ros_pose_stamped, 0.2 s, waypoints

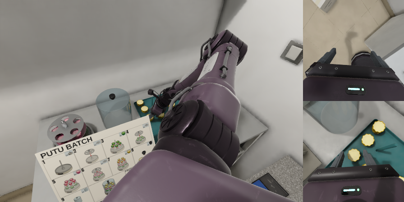R 330 -607 64, 53 6 -85, 12 -99 0, 59. L 557 264 84, 10 0 -99, 0 -100 0, 110. Base. Head -66 45. Camera 87 -77 749, 28 -65 -70, -92 -40 0
right_pose: {position: {x: 0.3298, y: -0.6067, z: 0.0641}, orientation: {x: -0.959, y: -0.059, z: -0.275, w: 0.015}}
right_gripper: {position: 0.0595}
left_pose: {position: {x: 0.5566, y: 0.2637, z: 0.0842}, orientation: {x: -0.999, y: 0.000, z: -0.052, w: 0.000}}
left_gripper: {position: 0.1100}
base: {forward: 0.0000, left: 0.0000, turn_left: 0.000}
head: {pan: -1.157, tilt: 0.779}

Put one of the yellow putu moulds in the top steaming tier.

right_pose: {position: {x: 0.3299, y: -0.6060, z: 0.0461}, orientation: {x: -0.960, y: -0.059, z: -0.275, w: 0.015}}
left_pose: {position: {x: 0.5567, y: 0.2633, z: 0.0842}, orientation: {x: -0.999, y: 0.000, z: -0.052, w: 0.000}}
base: {forward: 0.0000, left: 0.0001, turn_left: 0.000}
